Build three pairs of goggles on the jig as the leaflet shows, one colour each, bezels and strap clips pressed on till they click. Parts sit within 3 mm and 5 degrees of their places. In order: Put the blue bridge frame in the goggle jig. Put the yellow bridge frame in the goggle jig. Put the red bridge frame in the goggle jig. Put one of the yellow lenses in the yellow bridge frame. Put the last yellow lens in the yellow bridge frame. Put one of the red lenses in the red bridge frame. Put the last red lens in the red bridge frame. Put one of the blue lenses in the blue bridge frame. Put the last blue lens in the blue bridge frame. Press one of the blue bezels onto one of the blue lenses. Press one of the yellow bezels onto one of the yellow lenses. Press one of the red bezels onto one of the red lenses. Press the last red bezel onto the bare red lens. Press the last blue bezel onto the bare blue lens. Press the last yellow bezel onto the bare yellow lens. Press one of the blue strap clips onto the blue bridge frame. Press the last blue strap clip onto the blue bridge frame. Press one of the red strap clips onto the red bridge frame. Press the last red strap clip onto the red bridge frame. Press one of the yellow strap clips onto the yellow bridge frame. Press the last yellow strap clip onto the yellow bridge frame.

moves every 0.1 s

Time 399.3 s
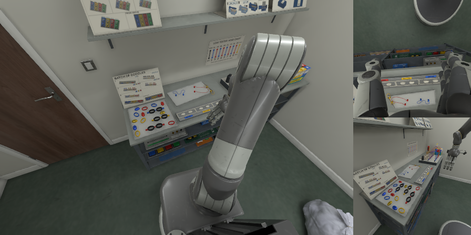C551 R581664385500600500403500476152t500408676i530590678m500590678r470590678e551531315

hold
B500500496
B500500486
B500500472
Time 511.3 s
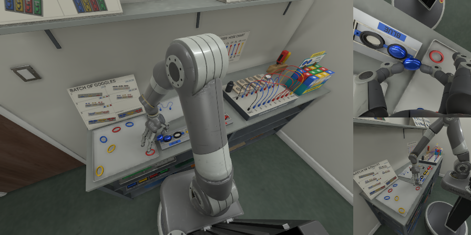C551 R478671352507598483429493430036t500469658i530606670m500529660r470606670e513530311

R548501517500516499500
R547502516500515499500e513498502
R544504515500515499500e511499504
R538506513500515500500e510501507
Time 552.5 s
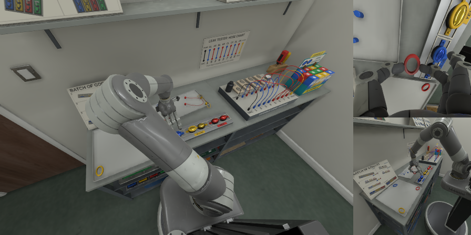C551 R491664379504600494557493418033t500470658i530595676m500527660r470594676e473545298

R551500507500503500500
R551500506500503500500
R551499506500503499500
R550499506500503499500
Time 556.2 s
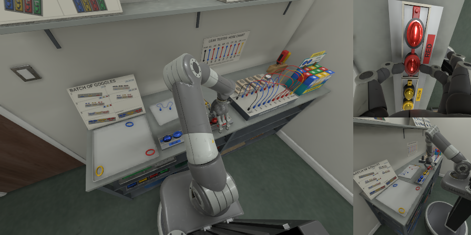C551 R573677390503600494543493410033t500470658i530594676m500527660r470594676e508554341

R500495500
hold
hold
hold
R500502500t500505498m500491497
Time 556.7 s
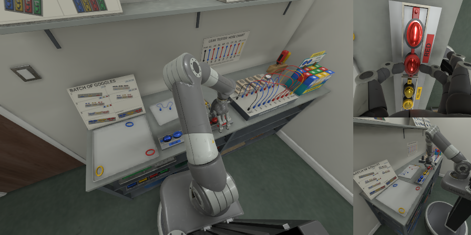C551 R573676390503600494543493410033t500470658i530594676m500527660r470594676e508554340

R500504500t500500499m500499500
Rt500498500m500502500
R499499500t500497500m500503500
R495490498t500495500m500505500
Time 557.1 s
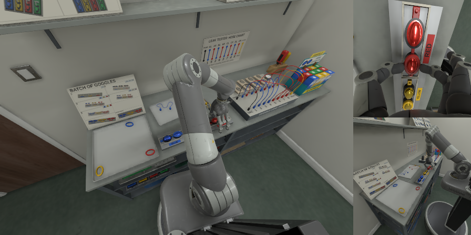C551 R573677390503600494543493410036t500469658i530594676m500528661r470594676e508554341

R489482494500499500500t500494500i500513494m500506500r500513494
R475484486500498500500t500496500i500517491r500520489
R462491480500497500500i500520488r500517490
R456496478499496499500i500518488r500515490
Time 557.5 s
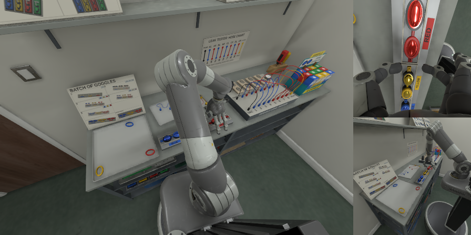C551 R562671384503600495545494411046t500464658i530610668m500534661r470611667e502547331

R455498477499496500500r500513491
R455499477499496500500i500508494m500500499r500509493
R455500476499496500500i500503497r500505495
R455500477500496500500
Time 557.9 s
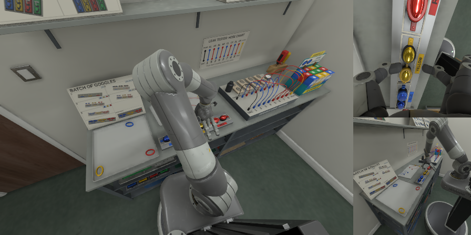C551 R542670374504600494551493414046t500464658i530623659m500534660r470622659e492541316

R456500477500496501500r500502498
R456500477499496501500
R455501477499496500500i500501499
R455500477499496500500
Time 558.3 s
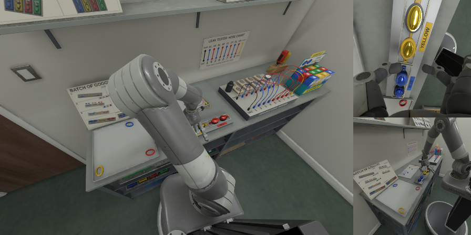C551 R522670363504600495556493417046t500464658i530624657m500534660r470625657e485537300

R455500477499496500500
R456500477500496500500
R455500477500496501500
R455500477499496501500
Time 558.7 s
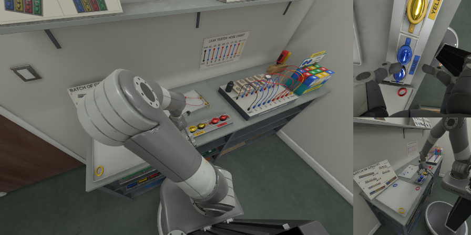C551 R502670353505600495561493421046t500464658i530625657m500534660r470625657e481535285

R456500478499496501500
R456501477500496501500
R456502477500496500500
R456503477499496500500
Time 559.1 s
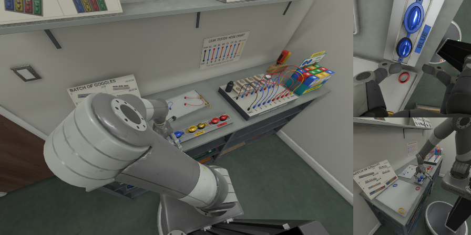C551 R482671342505600495566493425046t500464658i530625657m500534660r470625657e477536271

R456506478499496501500
R461510480500496501500
R468513483500496501500
R479515489499497501500
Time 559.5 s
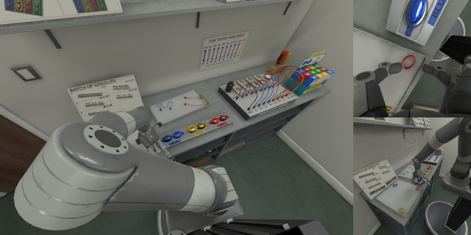C551 R465675333505600496570493429046t500464658i530625657m500534660r470624657e473540263

R490514495
R497508499500499501500
R500502500
hold
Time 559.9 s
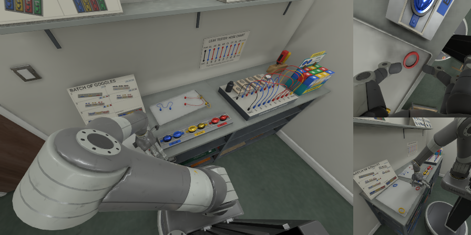C551 R462679332505600495571493430046t500464658i530625657m500534660r470624657e470543264

hold
R499507500500499500500
R497514501
R498514501500499500500
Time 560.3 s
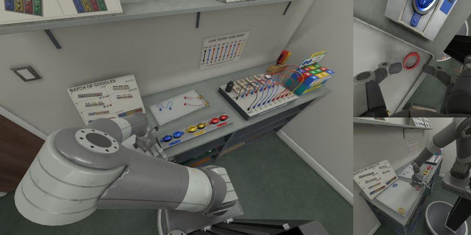C551 R461682332505600495572493431046t500464658i530625657m500534660r470624657e468544265

R500511500
R501507500
R500505500
R500503500
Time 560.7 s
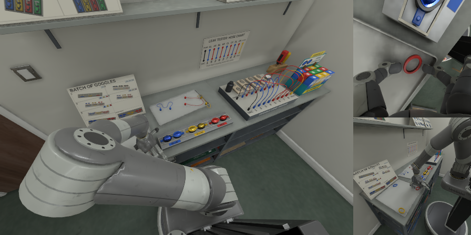C551 R461686332505600495572493431046t500464658i530625657m500534660r470624657e466546266

R500502500
hold
hold
hold
Rt500504500m500495500
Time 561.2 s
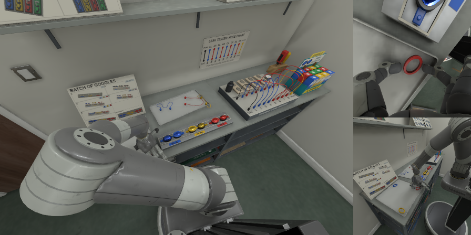C551 R461686332505600495572493431046t500464658i530625657m500534660r470624657e466547266

hold
hold
Rt500506500m500495500
Rm500495500
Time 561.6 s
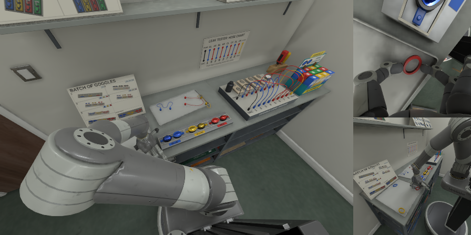C551 R461686332505600495572493431038t500468658i530625657m500529660r470624657e466547266

Rt500501500m500499500
Rt500501499i500497503m500496498r500498502
Rt500503498i500493506m500492497r500495504
Rt500504498i500493506m500492496r500493506
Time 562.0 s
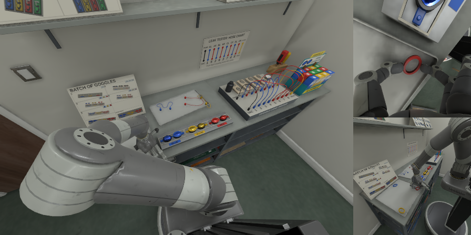C551 R461686332505600495572493431038t500468658i530621660m500529660r470622659e466547266

Rt500505498i500492506m500491496r500492506
R500498500i500492506r500492506
R500495500i500492506m500491497r500492506
R501491500i500492505r500492505
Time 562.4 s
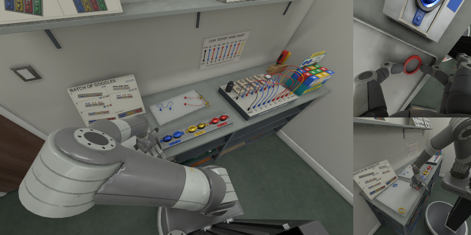C551 R461685332505600495572493431038t500468658i530612667m500529660r470612666e466546266

R501488500i500492505r500492505
R500487500i500492505r500492505
R500486500i500492505r500492504
R500489500i500492504r500492504
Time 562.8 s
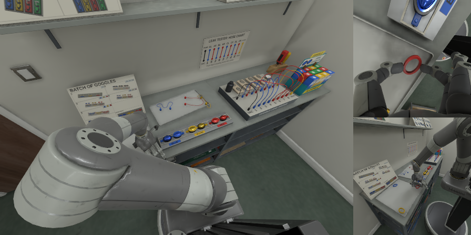C551 R461679332505600495572493431038t500468658i530602673m500529660r470602672e470543264

R500495500r500493504
hold
Ri500496501r500495503
hold
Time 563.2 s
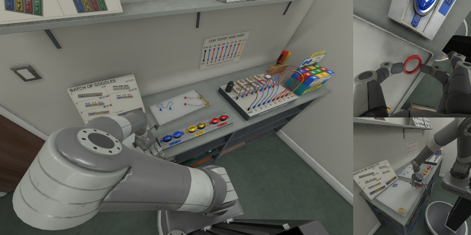C551 R461678332505600495572493431038t500468658i530595676m500529660r470596676e471542263

R504495502
R511485505
R522482511
R535486518500499500500
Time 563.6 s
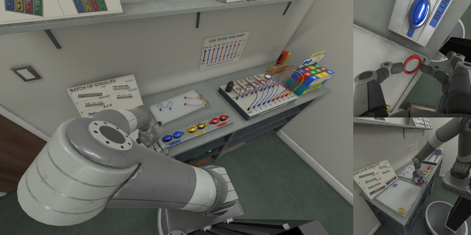C551 R468672336505600496573494432037t500468658i530594676m500529660r470595676e475539265

R543492522
R547495523
R546497523500499499500
R546499523
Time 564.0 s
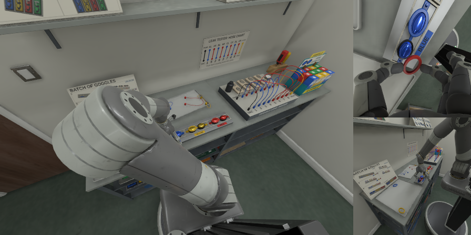C551 R489670346505600495574493433037t500468658i530594676m500529660r470595676e480535275

R546500523500499500500
R547500523
R547500523500499499500
R546500523
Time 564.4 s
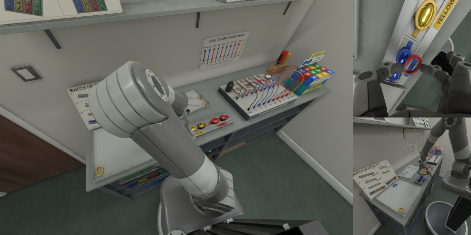C551 R510670356505600495575493434037t500468658i530594676m500529660r470595676e485534289

R545500523501499499500
R546499523
R546499523500499500500
R546500523500499500500
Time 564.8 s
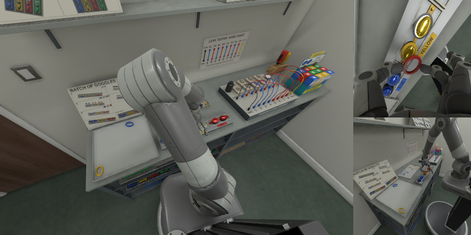C551 R531670367505600495576493435037t500468658i530594676m500529660r470595676e491535304

R547500523501499499500
R547499523501499499500
R546500523
R546500523501499500500
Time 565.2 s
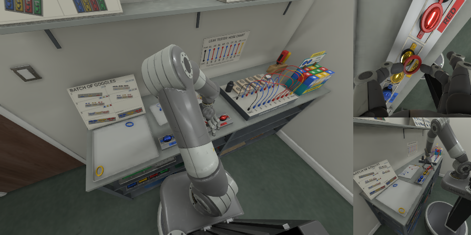C551 R551671377505600495577493437037t500468658i530594676m500529660r470595676e498539319

R546500523
R546499523500499500500
R546500523500499499500
R546501523501499499500
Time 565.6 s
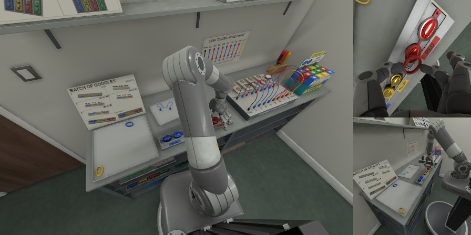C551 R572671388505600495578492438037t500468658i530594676m500529660r470595676e509545332

R544502522501499500500
R541503520501499500500
R533506516
R520508510501499500500
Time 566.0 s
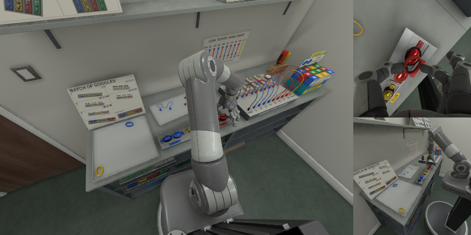C551 R588673396505600495579493439037t500468658i530594676m500529660r470595676e520553343

R510507505
hold
hold
hold
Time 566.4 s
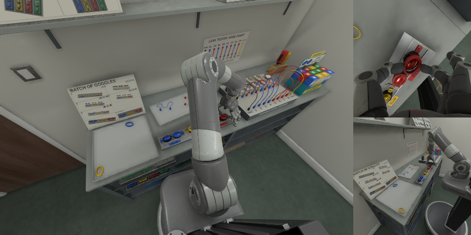C551 R590674397505600496579493439037t500468658i530594676m500529660r470595676e522554345

hold
R500502501
R500504501500499499500
R500505501
